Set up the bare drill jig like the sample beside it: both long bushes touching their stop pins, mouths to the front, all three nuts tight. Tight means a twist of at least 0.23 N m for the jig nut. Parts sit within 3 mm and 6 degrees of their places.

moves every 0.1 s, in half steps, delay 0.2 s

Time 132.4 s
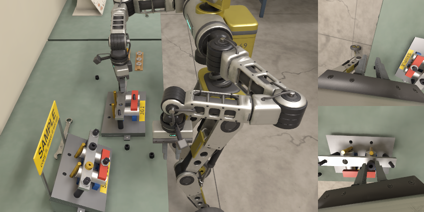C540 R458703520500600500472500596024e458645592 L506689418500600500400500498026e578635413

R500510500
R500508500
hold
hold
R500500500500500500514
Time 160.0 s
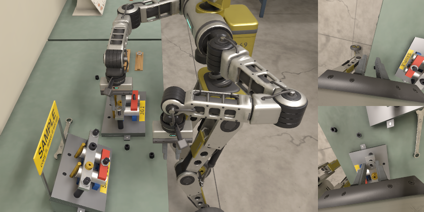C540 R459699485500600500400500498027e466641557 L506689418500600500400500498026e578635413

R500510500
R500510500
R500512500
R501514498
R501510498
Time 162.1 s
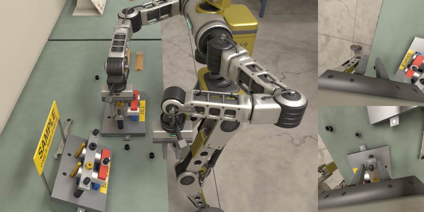C540 R459705485500600500400500498036e466644556 L506689418500600500400500498026e578635413

R498420527500500500514
R495450560
R493486589
R492508603501500498500
R492520603
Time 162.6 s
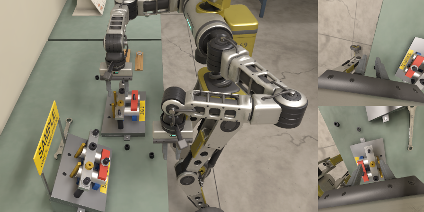C540 R458688495499600499400499498050e462635564 L506689418500600500400500498026e578635413

R492524603
R494526604
R495526602
R497524603
R499522604
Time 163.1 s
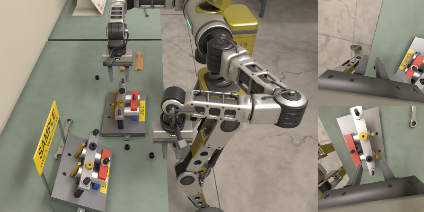C540 R456693523499600499400499498050e457637593 L506689418500600500400500498026e578635413

R500522602
R502522602501500498500
R505522601
R507522602
R509522601
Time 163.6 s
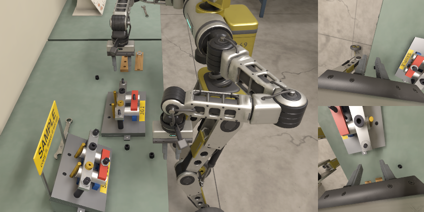C540 R457699551500600499400500497050e464640621 L506689418500600500400500498026e578635413

R512522600
R512522600
R515520600
R519520600
R519520600
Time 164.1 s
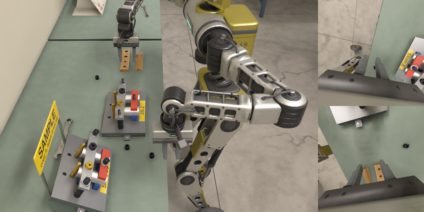C540 R460705580500600500400500498050e481642645 L506689418500600500400500498026e578635413

R519522600
R519522597
R520520598
R520524598
R519530593
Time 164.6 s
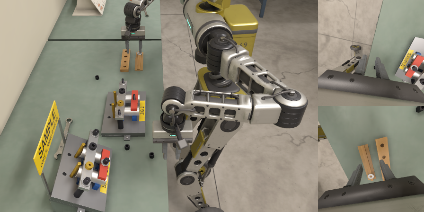C540 R465711607500600500400500497050e507640661 L506689418500600500400500498026e578635413

R514536571
R509536547
R505522524
R501508505
hold
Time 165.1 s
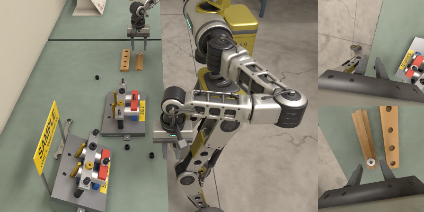C540 R469719627500600500400500498050e524636665 L506689418500600500400500498026e578635413

hold
R500514500
R498526499
R498528499
R500522500
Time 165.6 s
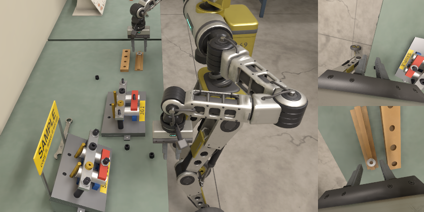C540 R469722627500600500400500498050e523637665 L506689418500600500400500498026e578635413

R502512501
hold
hold
R498500499500500500460
R498500499500500500460
R500500500500500500460
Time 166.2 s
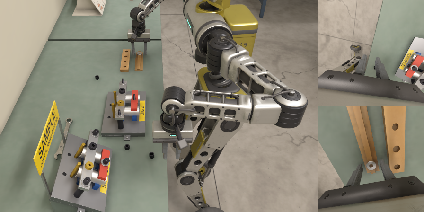C540 R469726627500600500400500498050e521638665 L506689418500600500400500498026e578635413

R500500500500500500490
R500500500500500500490
R500500500500500500490
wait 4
R501474487
R501450468
R501454436
R501468408
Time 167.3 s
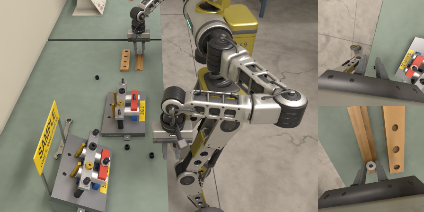C540 R469724626500600500400500498027e522637665 L506689418500600500400500498026e578635413

R500474395
R502478392e410516472
R504478393
R502476394
R504478393
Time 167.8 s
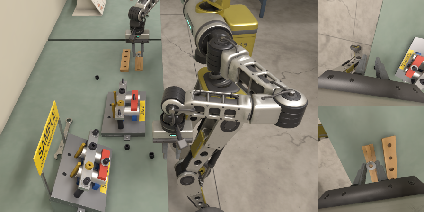C540 R470714601500600500400500498027e506641661 L506689418500600500400500498026e578635413

R502480392
R502480392
R504478393e414502407
R502478394
R502478394
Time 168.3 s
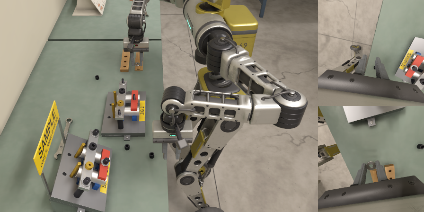C540 R470708571500600500400500498027e479645642 L506689418500600500400500498026e578635413

R502478392
R502478392
R504478393
R502478394
R502480394
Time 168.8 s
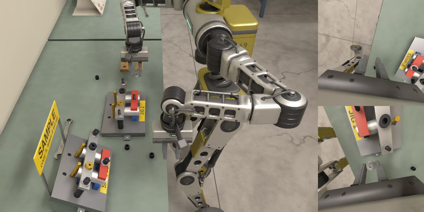C540 R471702542500600500400500498027e461645613 L506689418500600500400500498026e578635413

R501486396499500502500
R501504417
R502518443
R500516472
R500506493
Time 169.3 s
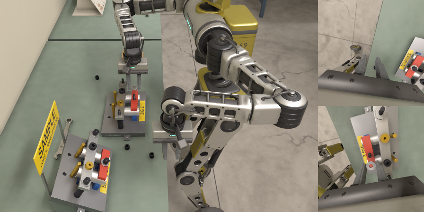C540 R471698514500600501400500498027e458644584 L506689418500600500400500498026e578635413

hold
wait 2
R500500500
R500502500
R498506499
R497510501
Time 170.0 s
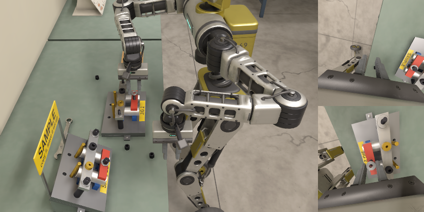C540 R472700510500600500400500498027e459645581 L506689418500600500400500498026e578635413

R499510502
R500510500
R500512500
R500500500
hold
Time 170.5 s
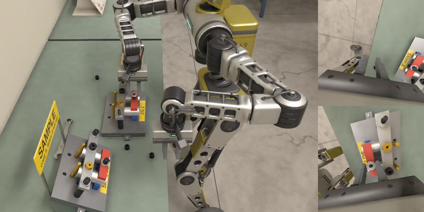C540 R471702510500600500400500498027e459646581 L506688418500600500400500498026e578635413

hold
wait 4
R497502501
R498502499
R499502497
hold
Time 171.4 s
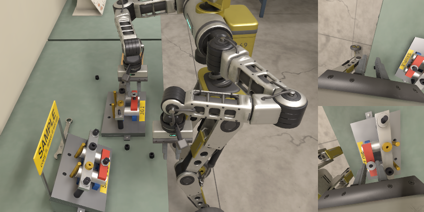C540 R471703510500600500400500497027e459646581 L506689418500600500400500498026e578635413

R502500497
hold
R503500499
hold
R502500501
hold
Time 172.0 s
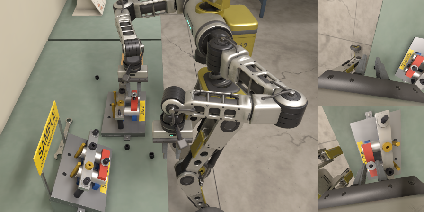C540 R471703510500600500400500498027e459646581 L506689418500600500400500498026e578635413

R499500502
R497500501
hold
R498500499
hold
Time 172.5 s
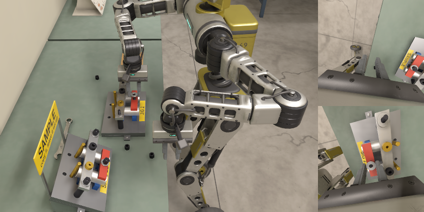C540 R471703511500600500400500498027e459646582 L506689418500600500400500498026e578635413

hold
R498502499
R500508500
R500512500
R500512500
R500510500
R500510500
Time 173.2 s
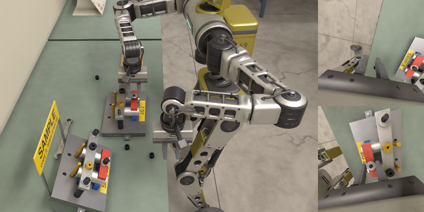C540 R471705511500600500400500498027e459647581 L506689418500600500400500498026e578635413

R500512500
R500512500
R500510500
hold
hold
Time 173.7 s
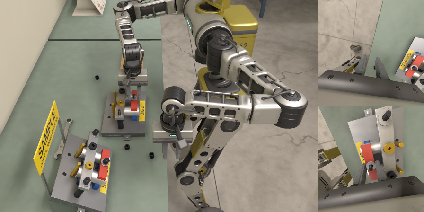C540 R471707511500600500400500498027e459648581 L506689418500600500400500498026e578635413

R500502500500500500515
R500500500500500500509
R500498500
R500498500
hold
hold
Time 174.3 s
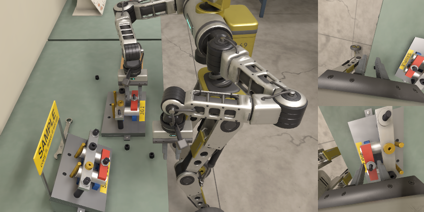C540 R471707510500600500400500498036e459648581 L506689418500600500400500498026e578635413

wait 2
R500470500
R496442502500498500503
R478436513500492500500
R459446527500484500500
R436474541501476498500
R423504552501470498500
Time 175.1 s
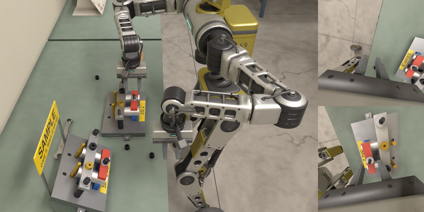C540 R469697512500600500400500495039e458643583 L506689418500600500400500498026e578635413

R418518556500468500500
R418522556502466501500
R420524557502464501500
R421524558500464500500
R426524565500462500500
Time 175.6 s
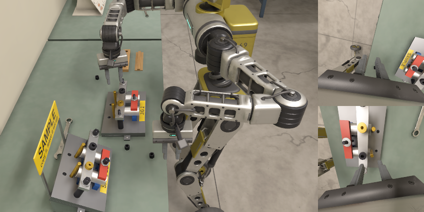C540 R449697525500600500406500467039e458642597 L506688418500600500400500498026e578635413

R433526569500460500500
R440528576500458500500
R449530581500454500500
R462530587500452500500
R475532592500452500500
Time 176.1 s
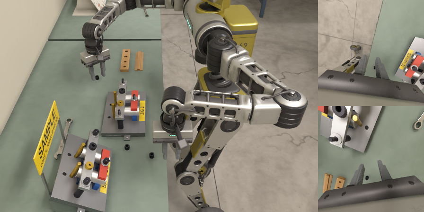C540 R429704544500600500424500435039e460644609 L506689418500600500400500498026e578635413

R482536592500452500500
R486540585500454500500
R492544565502464501500
R494542541502478501500
R496524519500490500500
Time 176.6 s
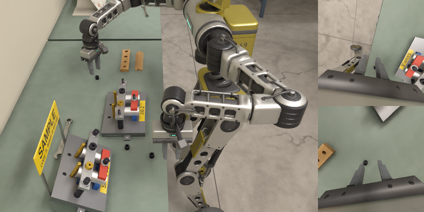C540 R422714569500600500460500408039e466647624 L506689418500600500400500498026e578635413

R499508506
hold
hold
R501516498500502500500
R501534498500504500500
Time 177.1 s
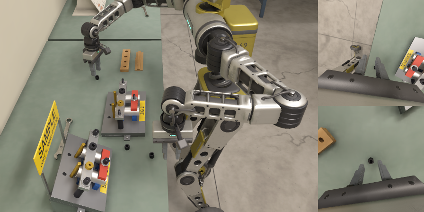C540 R421720575500600500470500405039e468649627 L506689418500600500400500498026e578635413

R500538500
R500528500
R500516500
hold
hold
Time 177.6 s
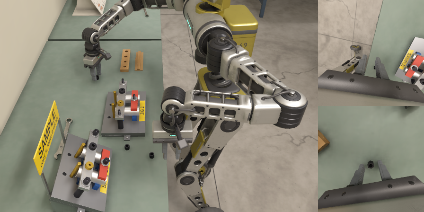C540 R421727574500600500468500405039e468652626 L506689418500600500400500498026e578635413

R500500500500500500461
hold
hold
hold
hold
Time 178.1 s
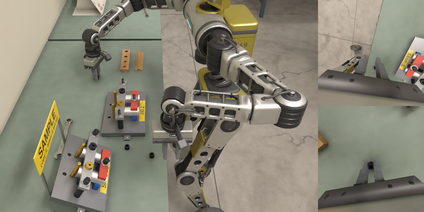C540 R421728574500600500468500405016e468653625 L506689418500600500400500498026e578635413

hold
R506472494500496500500
R514446485500488500500
R532436466500472500500
R550440448501458498500
R556444441501450498500
R559446437501448498500
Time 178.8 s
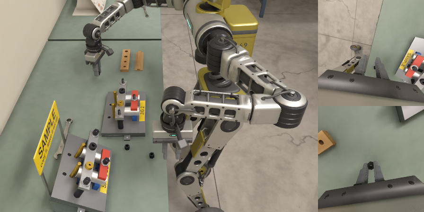C540 R425718570500600500479500402016e468649627 L506689418500600500400500498026e578635413

R559446437500448500500
R559446437500448500500
R559448437501448498500
R559450437501446498500
R561456434499446497500e481472449
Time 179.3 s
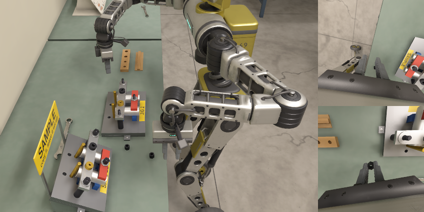C540 R441703553499600500528500404016e464642621 L506689418500600500400500498026e578635413

R560468435498448499500
R544502454500460500500
R525530473500476500500
R510526487
R502510497
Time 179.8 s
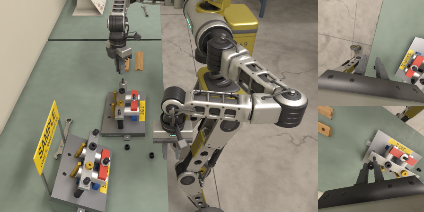C540 R456694537500600501569501428016e460637609 L506689418500600500400500498026e578634413

hold
hold
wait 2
R500502500
R500506500
R500510500
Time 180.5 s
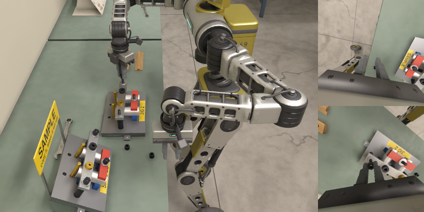C540 R458698535500600500572500431016e459639607 L506689418500600500400500498026e578634413

R500510500
R500510500
R500510500
R500512500
R500512500
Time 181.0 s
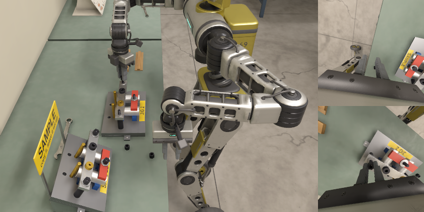C540 R458700535500600500572500431016e459641607 L506689418500600500400500498026e578634413

R500510500
R500506500
hold
hold
R501502498500546500500
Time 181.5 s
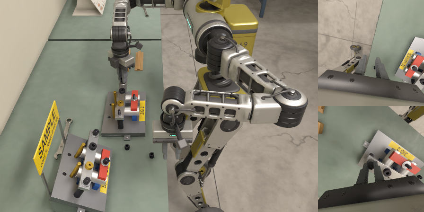C540 R458703535500600500572500431016e459642607 L506688418500600500400500498026e578634413

R501502498500596500500
R501502498500612500500
R501502498500612500500
R501502498499612502500
R501502498499614502500
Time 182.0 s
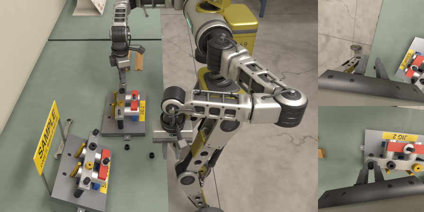C540 R458703535500600500523500403016e460643607 L506688418500600500400500498026e578634413

R501502498499614502500
R501502498499614502500
R499500497497614501500e500504500
R500500496497614501500
R500500496499614502500
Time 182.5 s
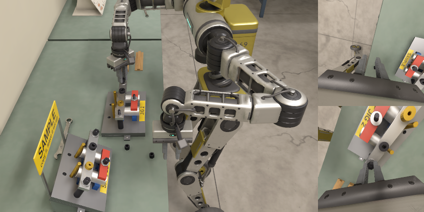C540 R458703536500600500425501434016e460646607 L506688418500600500400500498026e578634413

R500500496499612502500
R500500496499612502500
R499500497499614502500
R499500497498614503500
R499500497498614503500
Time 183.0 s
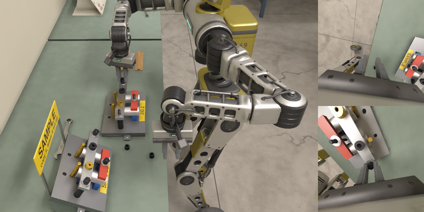C540 R458703536501600500406501535016e460648607 L506688418500600500400500498026e578635413

R499500497499614502500
R499500497499614502500
R499500497499614502500
R499500497499612502500
R499500497499612502500
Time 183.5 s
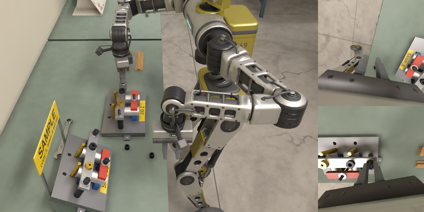C540 R458703535500600500487500599016e461652607 L506688418500600500400500498026e578635413

R499500497499614502500
R499500497499614502500
R499500497499604502500e502508497
R499500497499564502500
R499500497500524500500
